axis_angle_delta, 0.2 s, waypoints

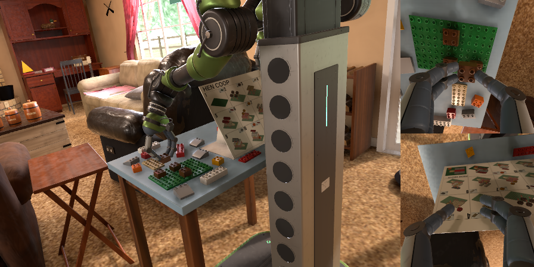R 218 -280 291, 0 0 -100, 0 100 0, 43, tips 0 -31 145, 12 29 147, -12 29 147. L 250 267 85, 0 -6 -100, 2 100 -6, 25, tips 0 20 144, 12 -22 146, -12 -22 146. Base. Camera -550 734 462, 74 -59 -33, -65 -75 -13

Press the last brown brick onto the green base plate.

right position: 0.0 0.0 0.0; gripper: 4.3; thumb: 0.0 0.0 0.0; index: 0.0 0.0 0.0; middle: 0.0 0.0 0.0
left position: -4.3 2.0 -1.9; rotation: -0.19 0.00 -0.98 1.8; gripper: 1.0; thumb: 0.0 -2.9 -1.4; index: 0.0 2.6 -1.1; middle: 0.0 2.6 -1.1
base: 0.0 0.0 0.0
